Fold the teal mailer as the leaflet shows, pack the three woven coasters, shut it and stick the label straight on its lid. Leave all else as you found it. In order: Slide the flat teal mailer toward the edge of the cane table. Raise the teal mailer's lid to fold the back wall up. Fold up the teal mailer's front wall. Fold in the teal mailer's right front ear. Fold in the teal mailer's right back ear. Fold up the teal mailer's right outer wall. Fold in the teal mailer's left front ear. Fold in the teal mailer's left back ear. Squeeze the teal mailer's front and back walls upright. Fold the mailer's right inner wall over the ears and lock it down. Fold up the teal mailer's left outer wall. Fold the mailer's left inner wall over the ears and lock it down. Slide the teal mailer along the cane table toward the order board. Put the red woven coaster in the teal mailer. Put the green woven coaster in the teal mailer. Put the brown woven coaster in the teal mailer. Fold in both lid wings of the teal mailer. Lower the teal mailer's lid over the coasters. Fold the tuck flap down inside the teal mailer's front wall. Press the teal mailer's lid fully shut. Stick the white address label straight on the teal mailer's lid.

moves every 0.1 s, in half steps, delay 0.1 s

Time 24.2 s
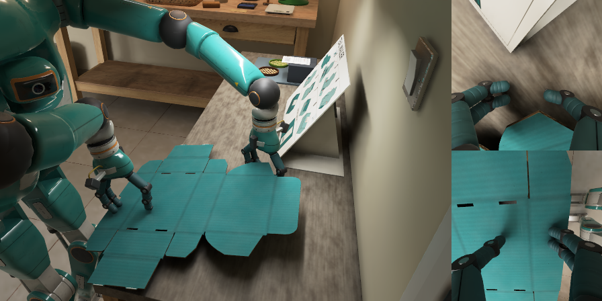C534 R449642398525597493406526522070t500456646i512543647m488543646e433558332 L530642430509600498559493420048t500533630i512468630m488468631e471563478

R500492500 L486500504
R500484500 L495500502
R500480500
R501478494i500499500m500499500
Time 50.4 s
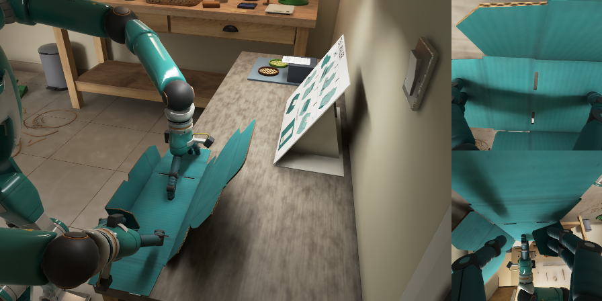C534 R460636373516562577402501520067t500458646i512541646m488542647e379578323 L476645431501600501478501402126t500598629i512403632m488403632e433564488

R494506540
R486504531t500496500i500504500m500504500
R484498492t500494500i500506500m500507500
R488490450t500495500m500509500
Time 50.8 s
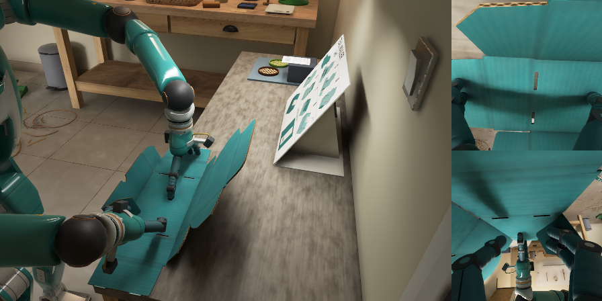C534 R458636382516562577402500520069t500456646i512543646m488540646e378579323 L476645431501600501478501402126t500598629i512403632m488403632e433564488

R490492426500500500500m500508500
R493498424
R498504424500504500500m500501500
R506506430502508501500m500499500
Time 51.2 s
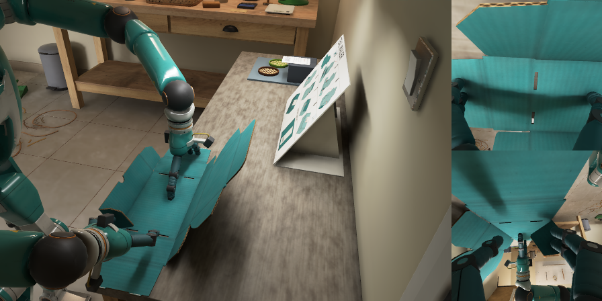C534 R456634369516562577402500520078t500452646i512547646m488548647e375577319 L476645431501600501478501402126t500598629i512403632m488403632e433564488

R530510448501516503500
R556512471502524505500
R570512492502526505500m500499500
R569514507502524505500
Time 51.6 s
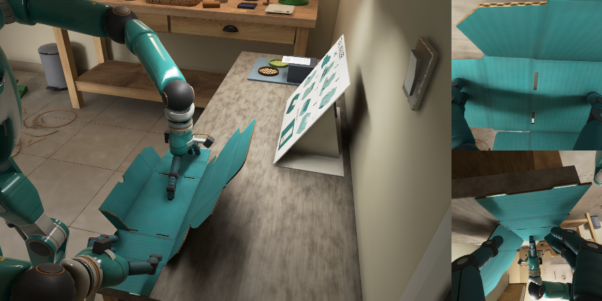C534 R461635357524561575405498531078t500452646i512547646m488548647e377578321 L476645431501600501478501402126t500598629i512403632m488403632e433564488

R547514534
R522514553
R502510539498496499500
R489508517498490499500
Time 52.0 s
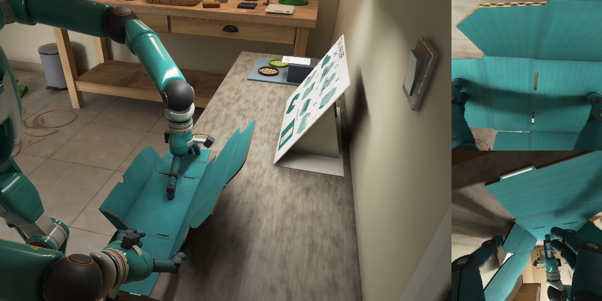C534 R471638364530561573409496541078t500452646i512547646m488547647e382580328 L476645431501600501478501402126t500598629i512403632m488403632e433564488

R480502499499480497500
R476498494498472495500
R476494498498474495500
R474494506499482497500
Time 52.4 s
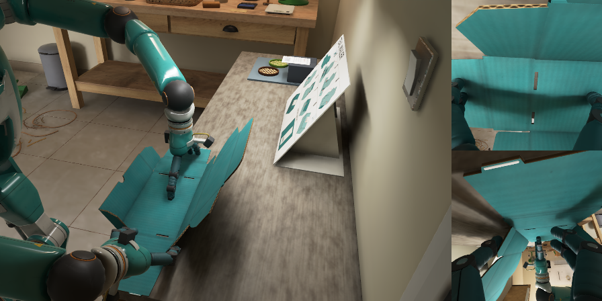C534 R466637365520561576403500526079t500451646i512547646m488547647e383579328 L476645431501600501478501402126t500598629i512403632m488403632e433564488

R477494517500490500500
R481496526
R488498535t500502499e485492481
R493502539m500508500e492494489
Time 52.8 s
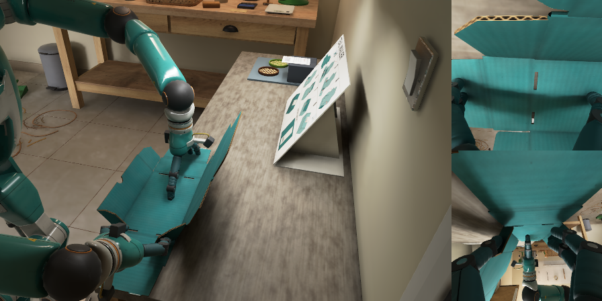C534 R461635367516561577402500520076t500451646i512547646m488541646e381578325 L476645431501600501478501402126t500598629i512403632m488403632e433564488

R498502542m500506500
R503500538t500501500
R505502532
R510502528t500501501
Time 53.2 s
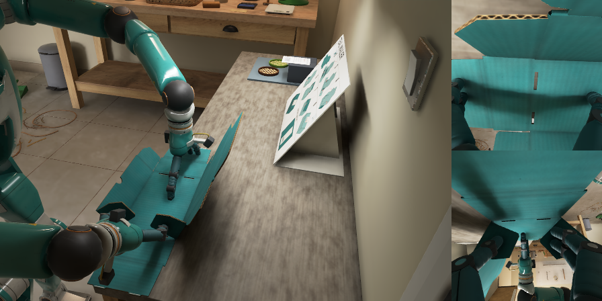C534 R460635376516561577402500520078t500452645i512547646m488548646e380578324 L476645431501600501478501402126t500598629i512403632m488403632e433564488

R514502525
R515502524t500497501i500504500m500504500
R511504517t500493500i500506500m500507500
R508508511t500492500m500507500
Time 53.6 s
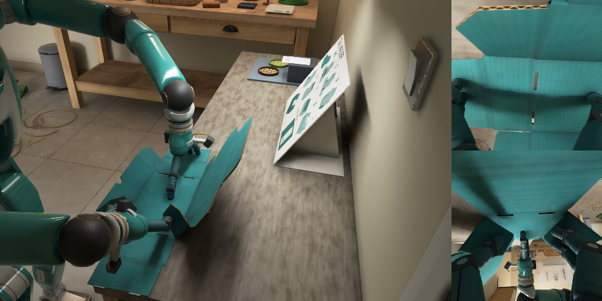C534 R462635381516561577402500520079t500452646i512547646m488549646e382578326 L476645431501600501478501402126t500598629i512403632m488403632e433564488

R507510508t500493500m500506500
R507510508t500495500i500503500m500505500
R507508508t500490499i500507500m500510500
R504508509t500490499i500507500m500510500
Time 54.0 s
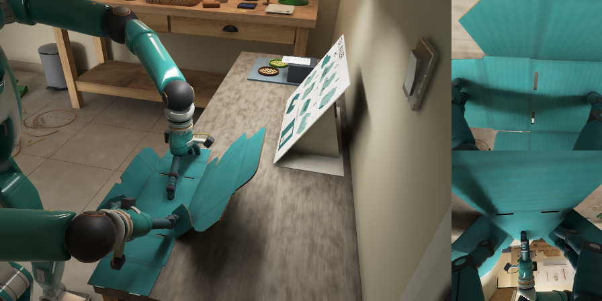C534 R463636383516561577402500520095t500443646i512553646m488556647e383579328 L476645431501600501478501402126t500598629i512403632m488403632e433564488

R504508509t500491499
Rt500494499i500503500m500506499
R498498478t500496499i500503500m500502499
R493490449i500503500m500497500
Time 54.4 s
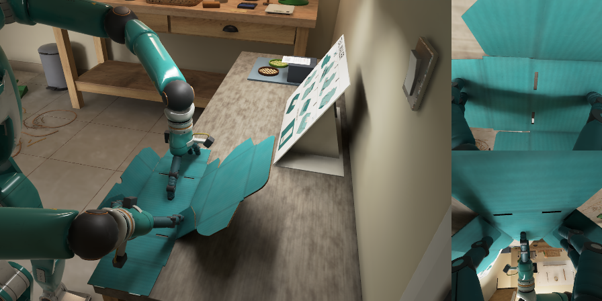C534 R463637385516561577402500520110t500435645i512559647m488565647e383579328 L476645431501600501478501402126t500598629i512403632m488403632e433564488

R489486431m500496500
R488486430t500501500
R489488431t500507502i500497501m500498501
R490488434496498498500t500513502i500493501m500495501
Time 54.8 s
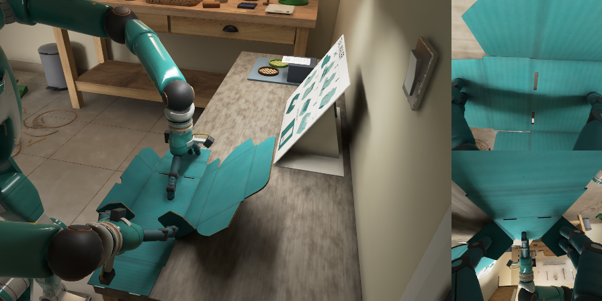C534 R460634372516561577402500520112t500433644i512561647m488562646e379577323 L476645431501600501478501402126t500598629i512403632m488403632e433564488

R489486453481482492500t500509501i500493500m500492500
R488484476464466487500t500509500i500490500m500489500
R490482488455460483500t500506499i500490499m500490499
R488484489455458483500t500506500i500490500m500489500
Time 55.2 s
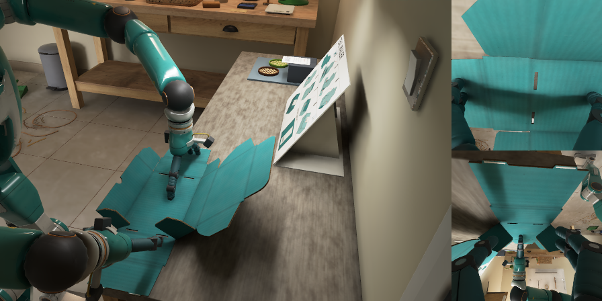C534 R457630362510571570401507507092t500444646i512553647m488554647e379571319 L476645431501600501478501402126t500598629i512403632m488403632e433564488

R487486486455458483500t500506500i500496500m500495500
R484486487455458483500t500507500i500496500m500495500
R482488488455460483500t500502500i500495500m500495500
R480490491455458483500t500512500i500486499m500486499
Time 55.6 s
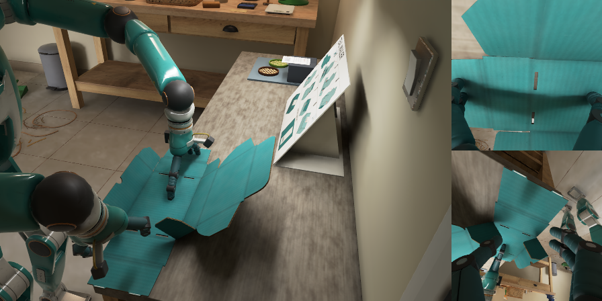C534 R452626358503591541407518468074t500453646i512544647m488544647e379558317 L476645431501600501478501402126t500598629i512403632m488403632e433564488

R479494493455458483500t500502500i500499500m500499500
R478498495458462485500t500503500i500499500m500499500
R488500498473478490500t500497499i500506500m500506500
R498502499490492497500t500498500
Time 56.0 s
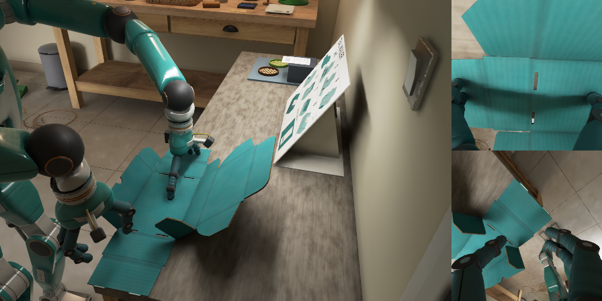C534 R448625356507599515421514440064t500458646i512539647m488539647e378552316 L476645431501600501478501402126t500598629i512403632m488403632e433564488

hold
hold
R491504500482484495500
R478506499462466486500
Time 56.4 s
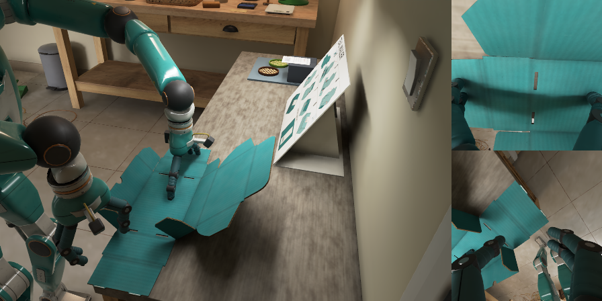C534 R447625355508599509424512436070t500455646i512542646m488542646e378550316 L476645431501600501478501402126t500598629i512403632m488403632e433564488

R472506501455458483500
R471508503455458483500
R471512503455458483500e506484506
R474514502455460483500
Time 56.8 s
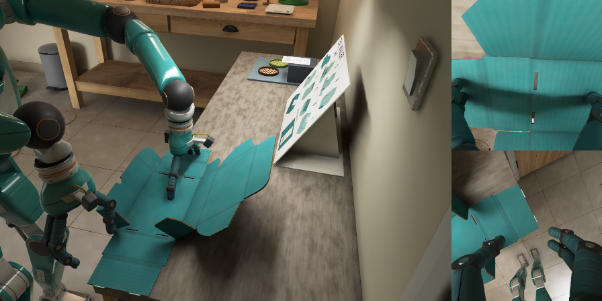C534 R441626355520597485445498416070t500455646i512542646m488542646e378547316 L476645431501600501478501402126t500598629i512403632m488403632e433564488

R474518502455460483500
R477522501457460484500
R484534500466468487500
R488546501476478489500
